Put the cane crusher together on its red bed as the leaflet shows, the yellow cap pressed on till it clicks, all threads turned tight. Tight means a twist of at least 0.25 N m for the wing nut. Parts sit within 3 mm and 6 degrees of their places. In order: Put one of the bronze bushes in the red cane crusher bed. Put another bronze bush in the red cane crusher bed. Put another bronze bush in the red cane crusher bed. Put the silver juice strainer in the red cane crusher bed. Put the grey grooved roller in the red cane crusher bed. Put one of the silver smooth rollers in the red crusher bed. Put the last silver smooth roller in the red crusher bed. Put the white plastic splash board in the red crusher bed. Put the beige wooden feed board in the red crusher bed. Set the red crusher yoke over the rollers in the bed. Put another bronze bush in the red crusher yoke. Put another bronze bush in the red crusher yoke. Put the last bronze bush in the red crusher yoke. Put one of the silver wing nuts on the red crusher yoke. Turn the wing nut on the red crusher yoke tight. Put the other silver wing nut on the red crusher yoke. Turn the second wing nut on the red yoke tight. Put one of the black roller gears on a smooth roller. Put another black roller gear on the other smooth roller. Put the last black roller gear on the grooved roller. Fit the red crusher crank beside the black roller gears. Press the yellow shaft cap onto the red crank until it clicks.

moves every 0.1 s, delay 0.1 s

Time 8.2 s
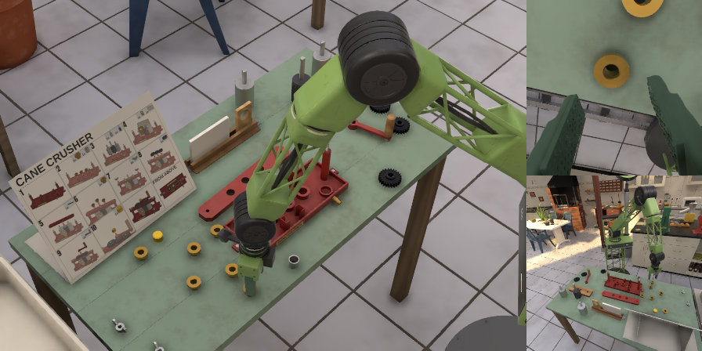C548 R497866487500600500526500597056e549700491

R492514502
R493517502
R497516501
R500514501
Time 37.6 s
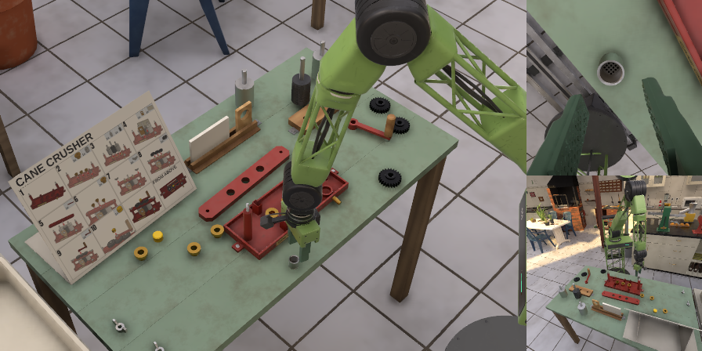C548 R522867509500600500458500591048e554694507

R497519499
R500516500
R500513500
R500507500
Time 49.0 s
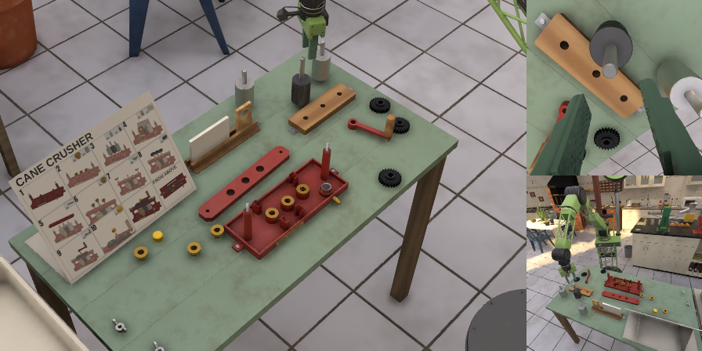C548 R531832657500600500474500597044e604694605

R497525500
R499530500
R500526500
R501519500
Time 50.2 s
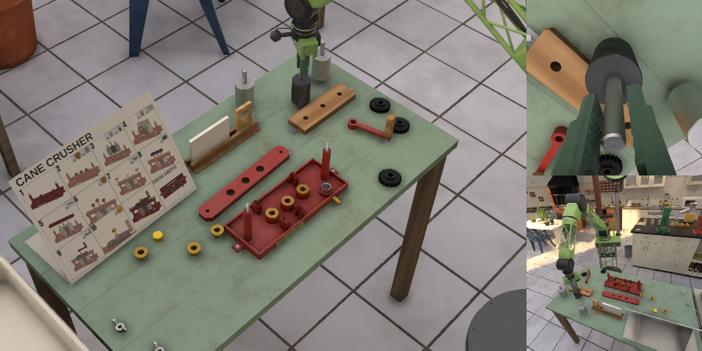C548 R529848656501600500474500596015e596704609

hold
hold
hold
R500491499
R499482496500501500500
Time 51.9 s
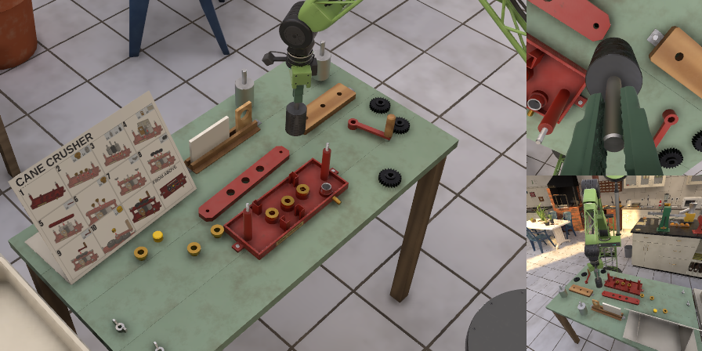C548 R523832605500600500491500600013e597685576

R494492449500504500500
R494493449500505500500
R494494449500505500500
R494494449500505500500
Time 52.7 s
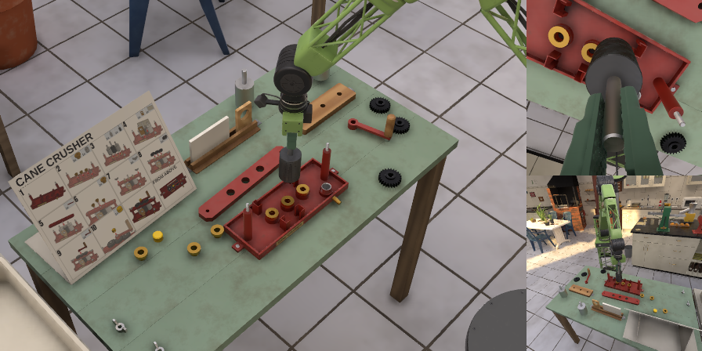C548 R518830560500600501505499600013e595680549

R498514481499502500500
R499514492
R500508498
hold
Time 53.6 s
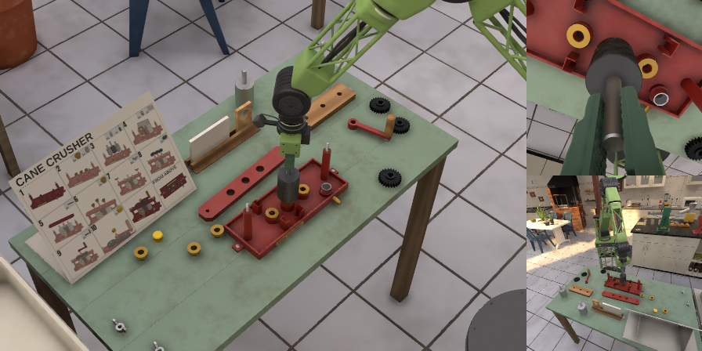C548 R517837553500600500508500600013e590684544

R501502500
R501502500
R500503500
R500503500
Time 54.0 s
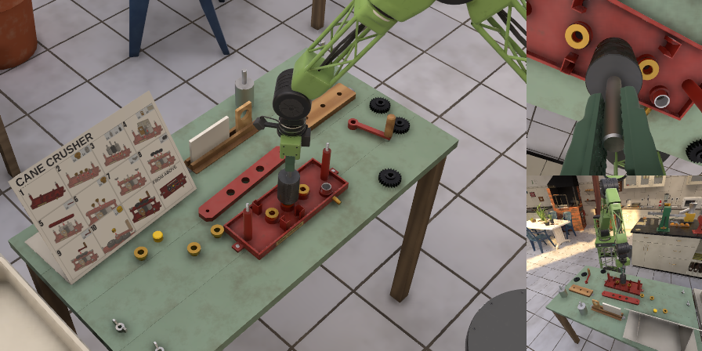C548 R518840553500600500508500600013e589685544

R500503500500500500500
R500502500
R501502500
R501503500
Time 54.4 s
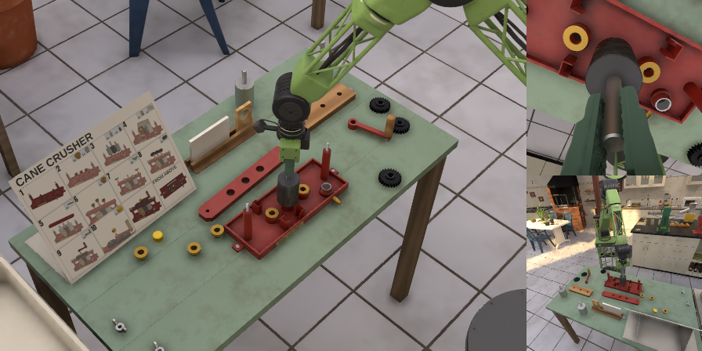C548 R517842553500600500508500600013e587687545

R500502500
R500500500
hold
hold
R500500500500500500516
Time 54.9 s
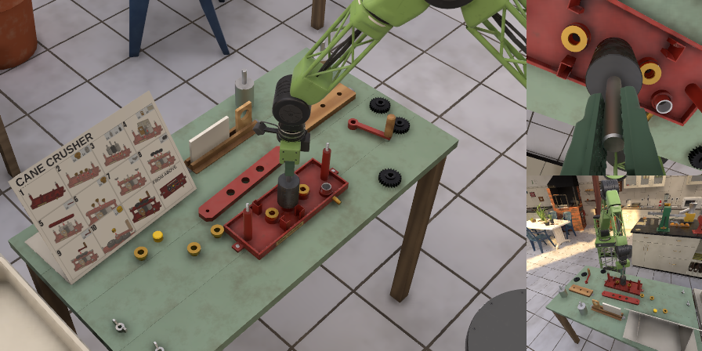C548 R518844553500600500508500600013e586688545

hold
hold
hold
R500497500
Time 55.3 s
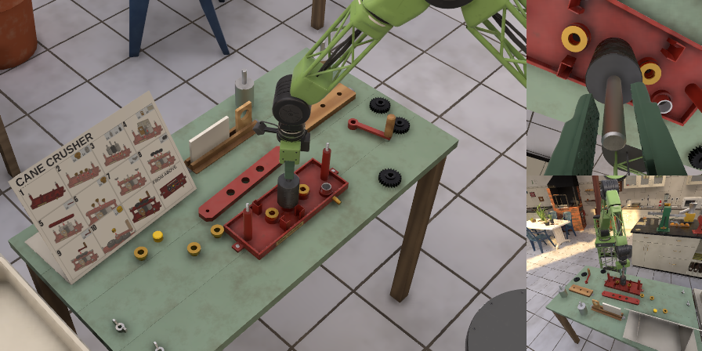C548 R518843553500600500508500600029e586688545

R500489500
R500480500
R500475500
R500474501500500500514
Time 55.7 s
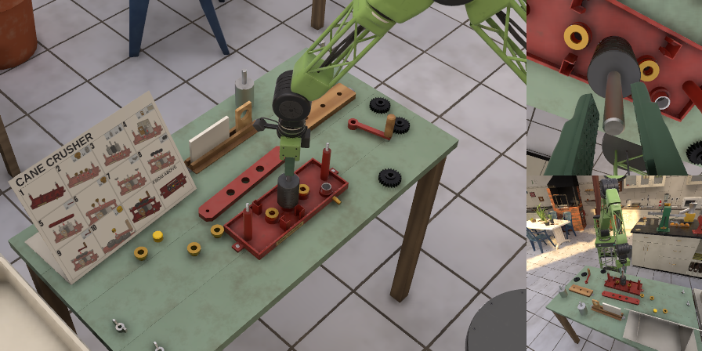C548 R518839553500600500508500600029e589685544

R501475503
R503476510500501500500
R506480523500502499500
R509487536500503499500
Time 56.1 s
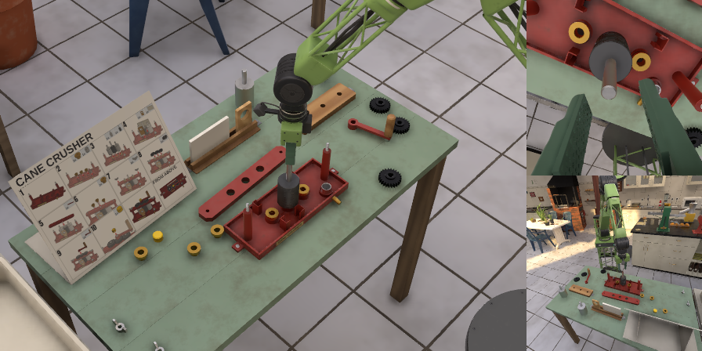C548 R518828555500600500509500600043e595679545

R511494546500504500500
R513498551500504500500
R514502553500504500500
R514505552500504500500
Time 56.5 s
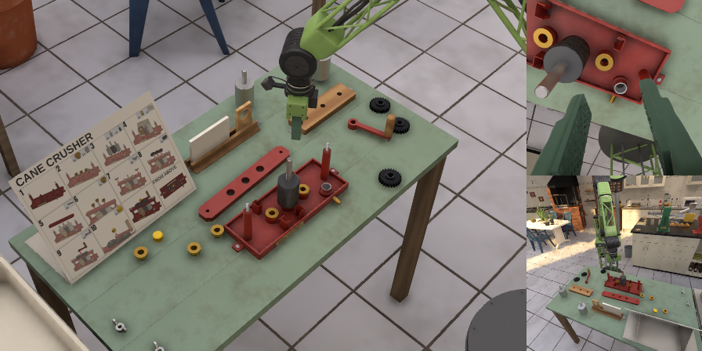C548 R523824574501600500514500599043e600677556

R514506552501504500500
R513506552501504500500
R513506552500504500500
R514506552500504500500
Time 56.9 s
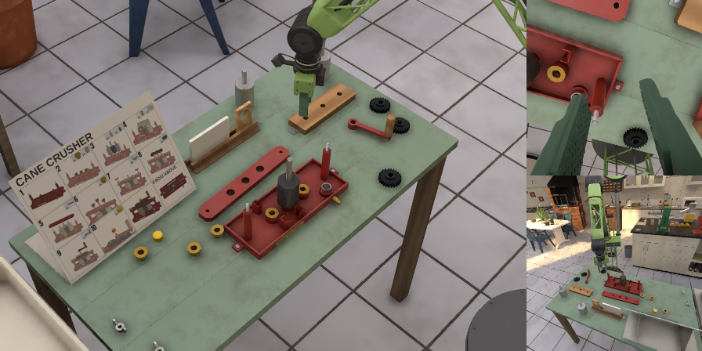C548 R528827597500600500520500598043e602679569

R514506552501504500500
R513506552501504500500
R513506552500504500500
R514506552500504500500
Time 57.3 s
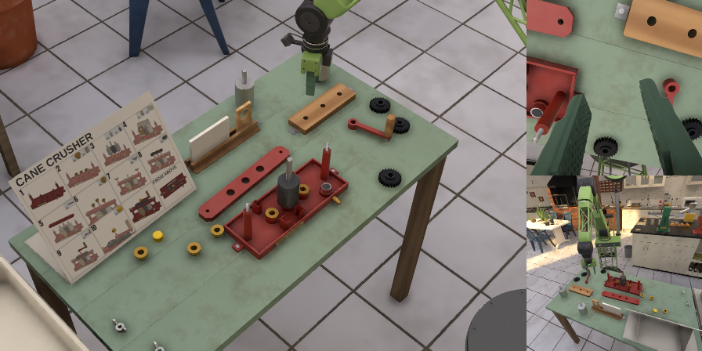C548 R534829619500600500526500597043e604682583

R514506552501504500500
R513506552501504500500
R513507552500505500500
R513506552500505500500
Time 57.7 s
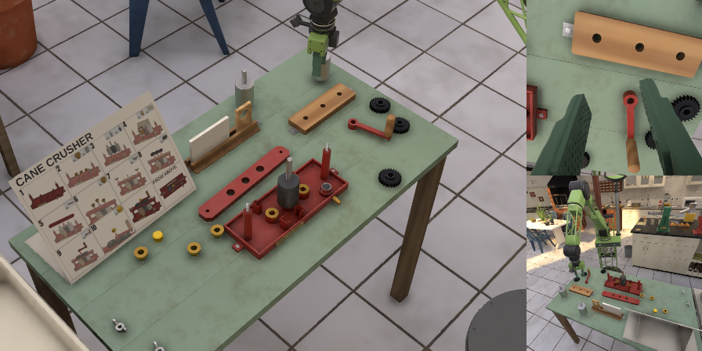C548 R540832645500600500533500595043e608688601

R514506552501504500500
R513507552501504500500
R513506551500504500500
R512507547500504500500
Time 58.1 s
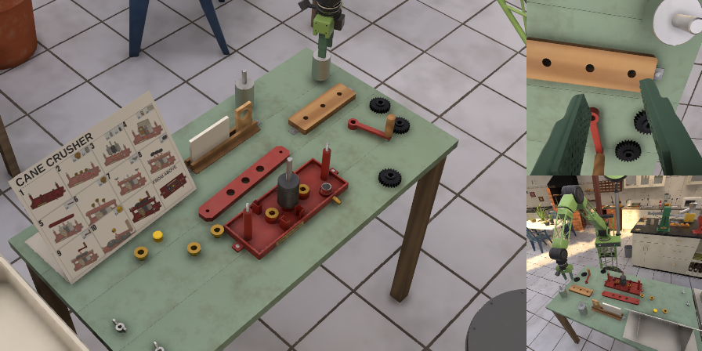C548 R545835665500600500538500592043e610693611

R510507538501503500500
R507505525
R503503512
hold
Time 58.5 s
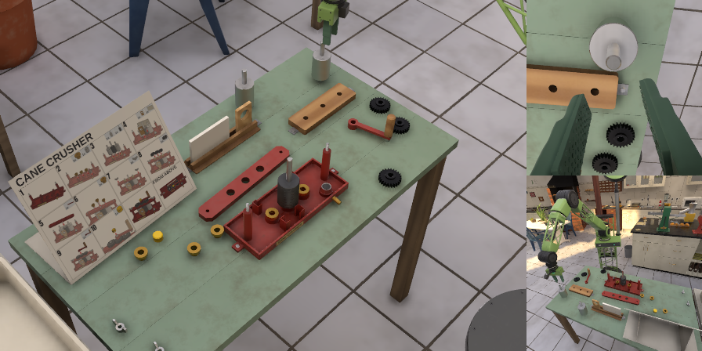C548 R549838682501600500542500591043e613699622

hold
hold
R492504503
R485509505500501500500
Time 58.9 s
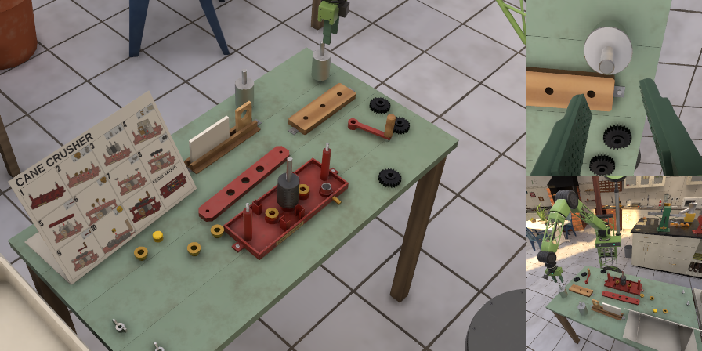C548 R550838682501600500542499591043e613699622

R487516504
R494520502
R498523501
R499527500
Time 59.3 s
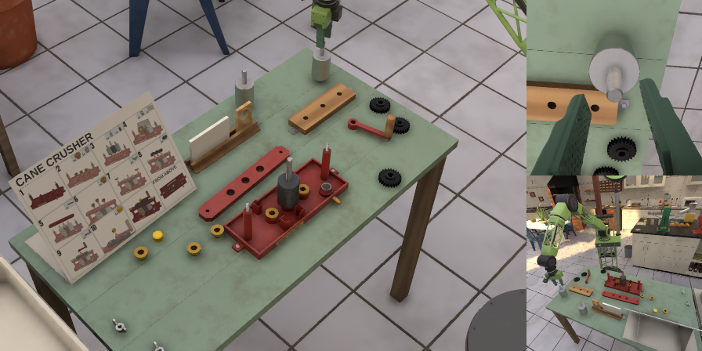C548 R545843684501600500543500590043e608705624

R500523500
R501515500
R501508500
hold
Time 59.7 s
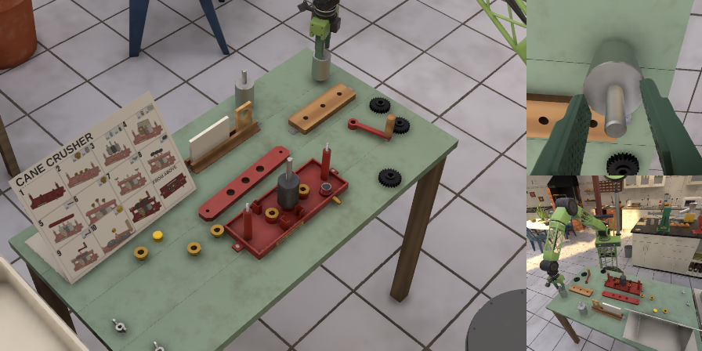C548 R545853684501600500543500590043e606710627

hold
R500500500500500501460
R500500500500500501460
R500500500500500500460
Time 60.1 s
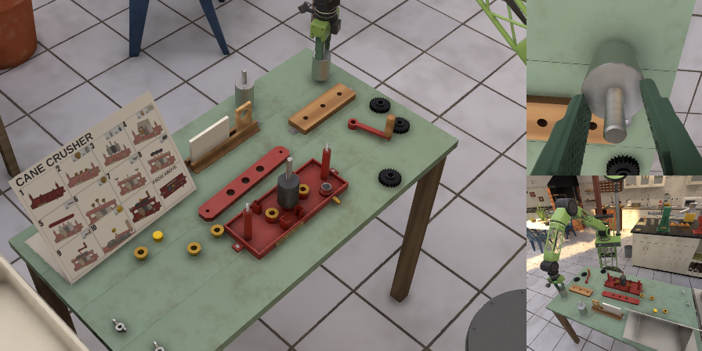C548 R545854684500600500543500590041e606710627

R500500500500500500464
hold
hold
hold
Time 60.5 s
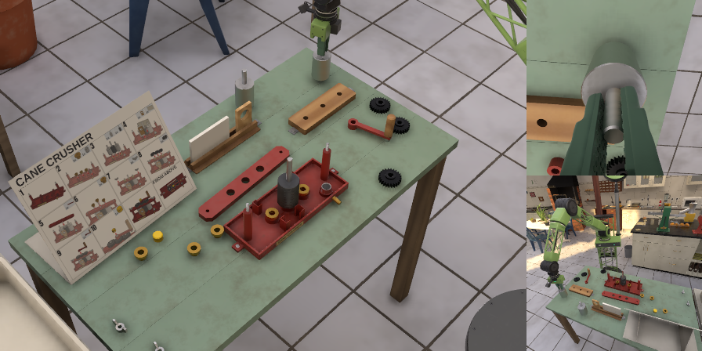C548 R545854684500600500543500590013e606710627

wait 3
R499493498
R499486494
R497479482
R496474469
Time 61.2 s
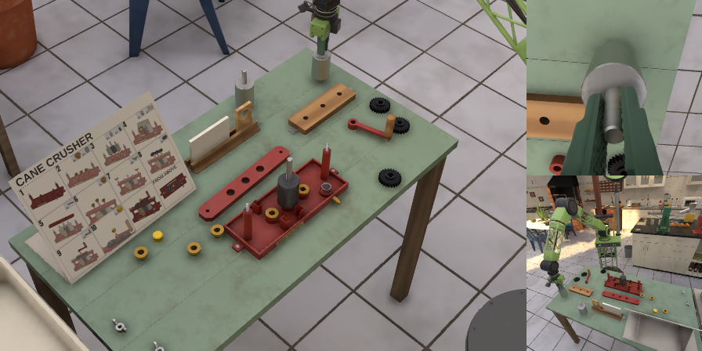C548 R545851682500600500543500590013e606707624

R494475458
R493477452
R492480450
R493481450
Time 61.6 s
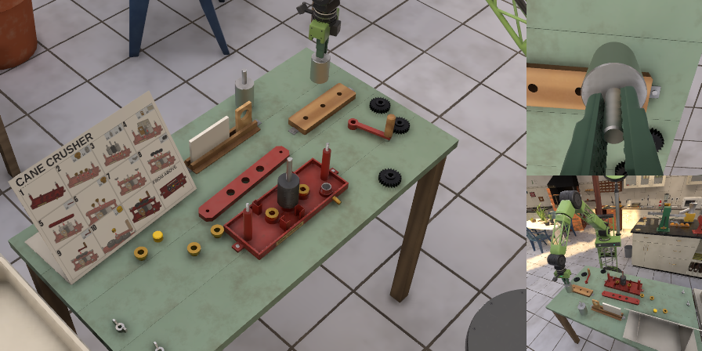C548 R542843666500600500543500590013e606698614

R493481450
R492482450
R493482449
R493481450
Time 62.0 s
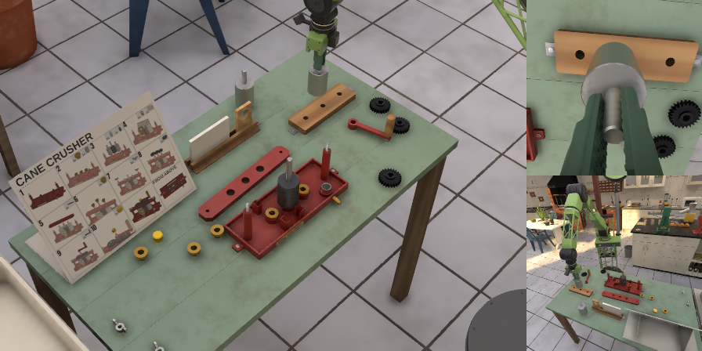C548 R539836644500600500543500590013e606689600

R493481450
R493482450
R493482450
R492482450500499500500
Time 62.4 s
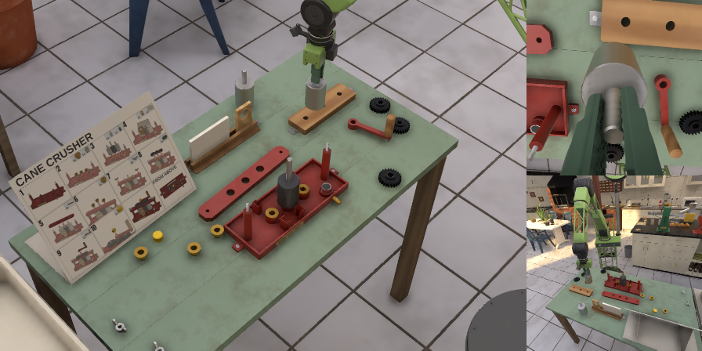C548 R536829619500600500543500590013e606679581

R492482450
R492482450
R493482450
R493484450
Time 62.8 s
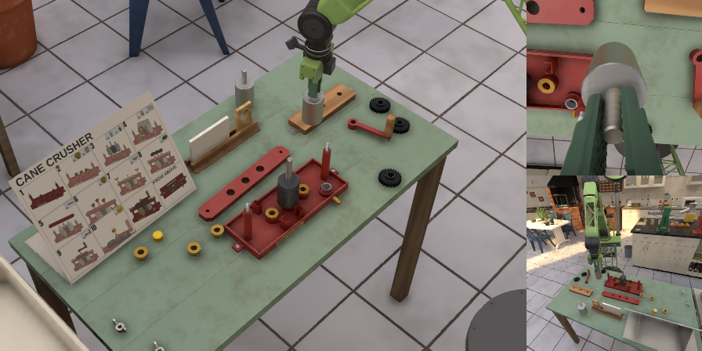C548 R533823600500600500542500591013e607675571

R494489453
R494495458
R494503464
R495510468
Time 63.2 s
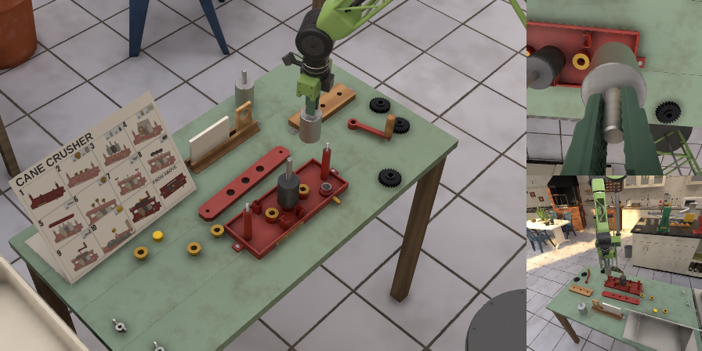C548 R530819578500600500542500591013e606672556

R496518473
R497525479
R498533485
R499537489
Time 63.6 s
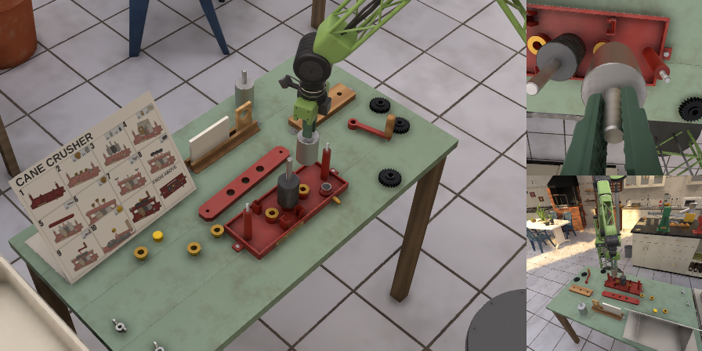C548 R529827568500600500542500591013e601675552

R500532494
R500523498
R501511500
hold
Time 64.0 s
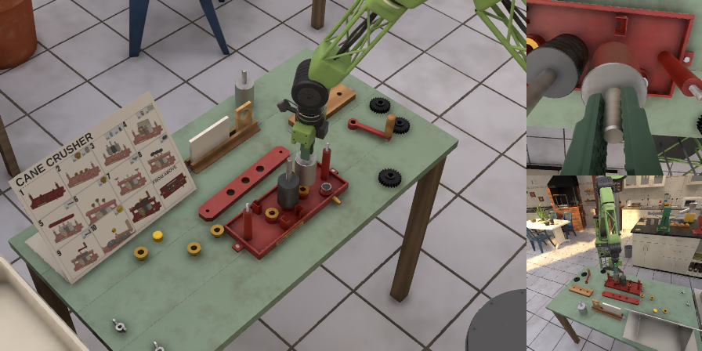C548 R528843565500600500542500591013e592684552

hold
R500497500
hold
R499499498
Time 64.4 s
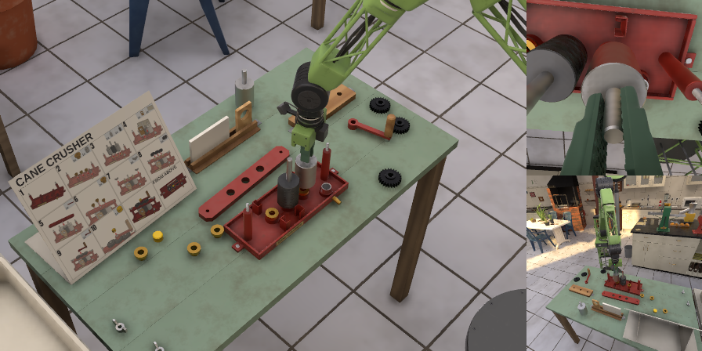C548 R529844565500600500542500591013e592684552

R498499496
R497500496
R498501498
R499502499
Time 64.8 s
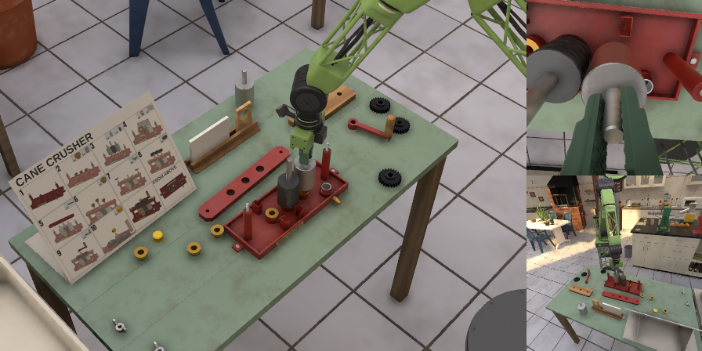C548 R528845563500600500542500591013e590685552

R500503500
R501503500
R501503500
R500502500
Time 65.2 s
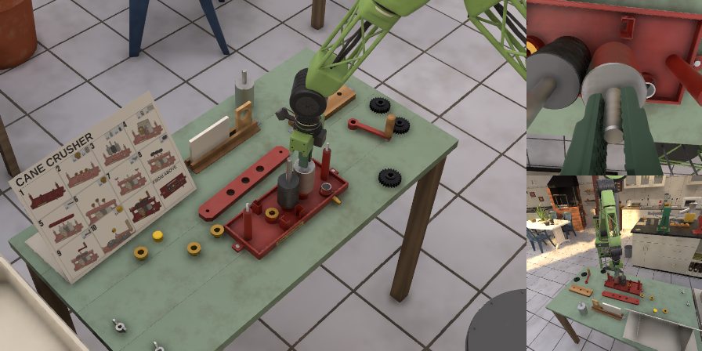C548 R528847563500600500542500591013e589686552

R500502500
R500503500
R501502500
hold
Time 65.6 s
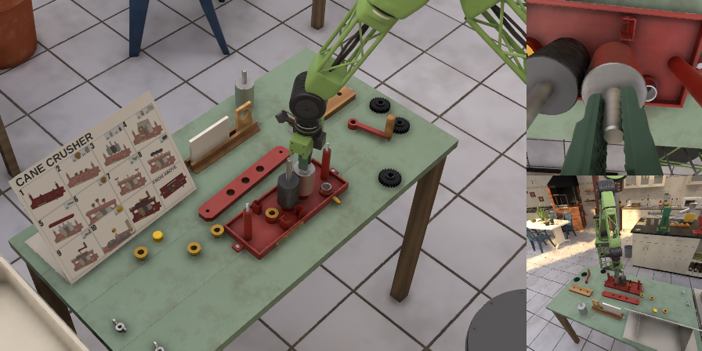C548 R527849563500600500542500591013e588688552

R500498500
hold
hold
R500501500500500500516
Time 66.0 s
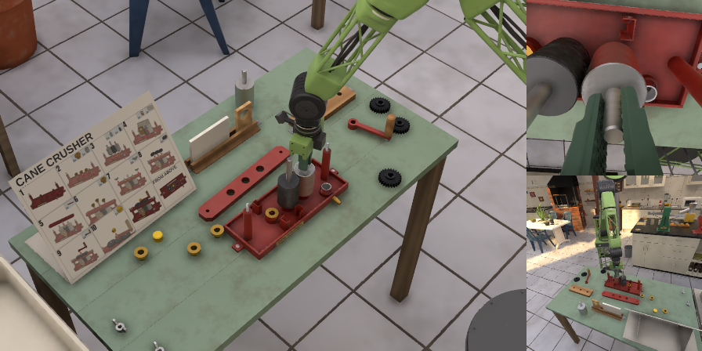C548 R528850563500600500542500591013e587688552

hold
hold
hold
R500496500
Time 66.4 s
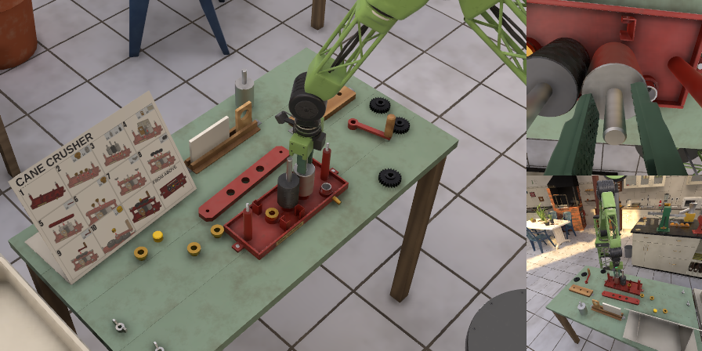C548 R528850563500600500542500591029e587688552

R500488500
R501480500
R501475500
R499475502500500500514
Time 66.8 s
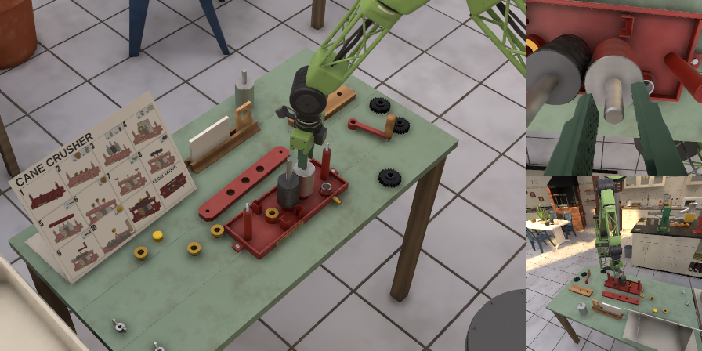C548 R528844563500600500542500591029e590685552

R496478508
R491482518
R487487533
R483493544
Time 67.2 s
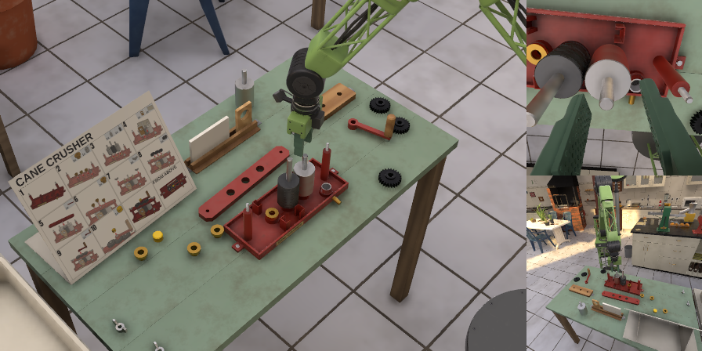C548 R525835569500600500542500591043e595681553

R480498550
R479500550
R479502551
R479503551
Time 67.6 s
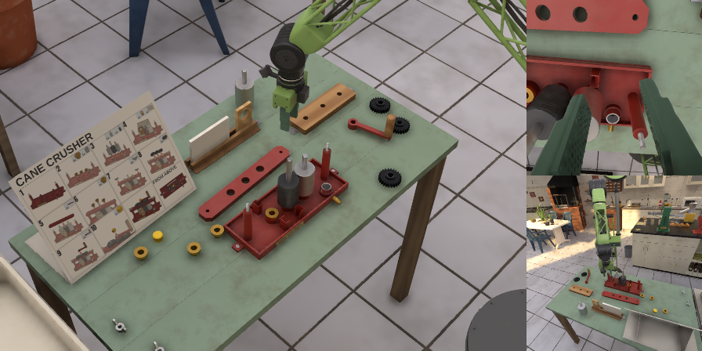C548 R516834590500600500542500591043e593686565

R480503551
R480503550
R479504550
R479504551
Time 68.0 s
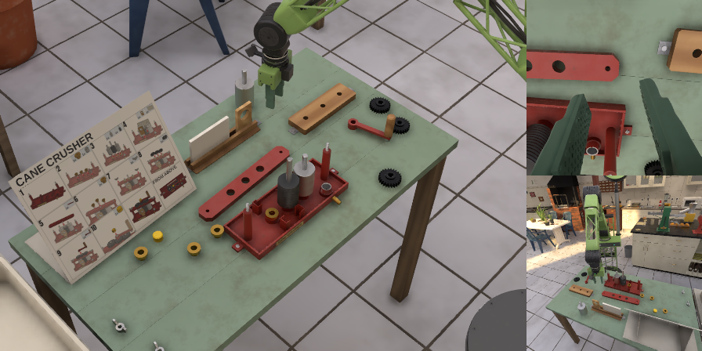C548 R507835612501600500542500591043e588695578

R480504551
R479503550
R479504550
R481505546
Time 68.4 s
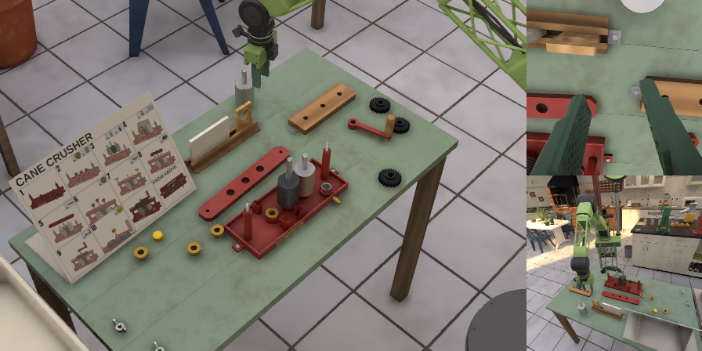C548 R498836634501600500542500591043e584706591

R485505537
R490504525
R496502512
hold
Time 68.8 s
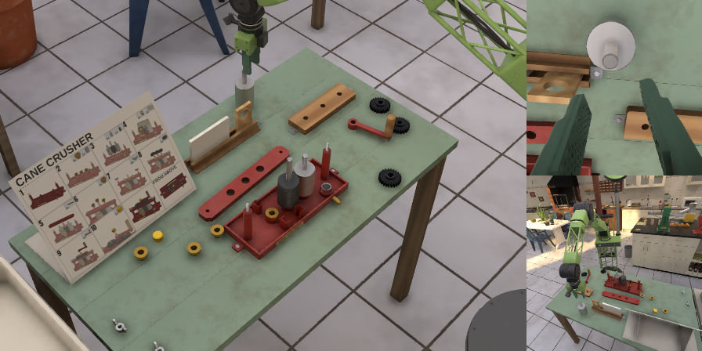C548 R492838648500600500542500591043e580718600

hold
hold
hold
R491504504500501500500
R484509508
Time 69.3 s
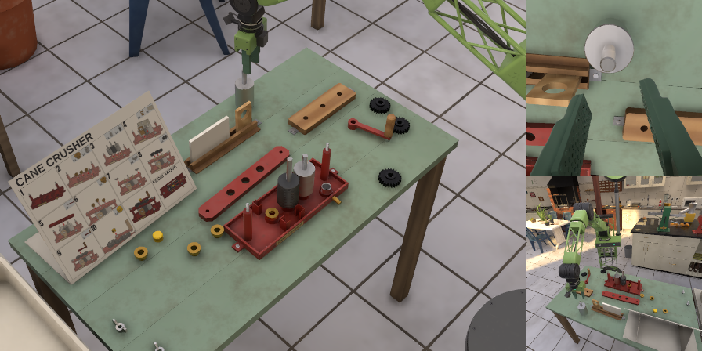C548 R492838649500600500542500591043e580718600

R487516507
R494518503
R498523501
R499528501
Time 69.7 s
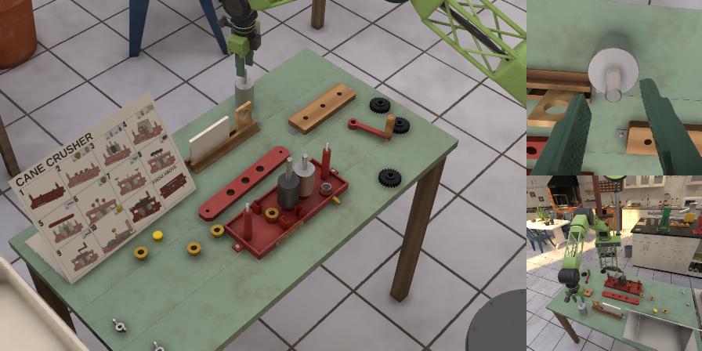C548 R487845651500600500543500590043e575727603

R500523500
R500516500
R500508499
hold
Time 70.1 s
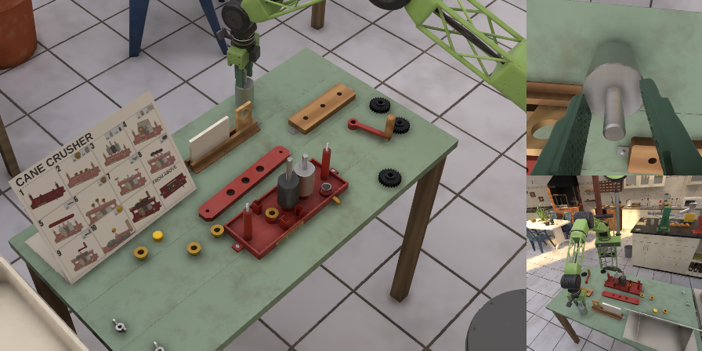C548 R487854651500600500543500590043e574731604

hold
R500500500500500500460
R500500500500500500460
R500500500500500500460
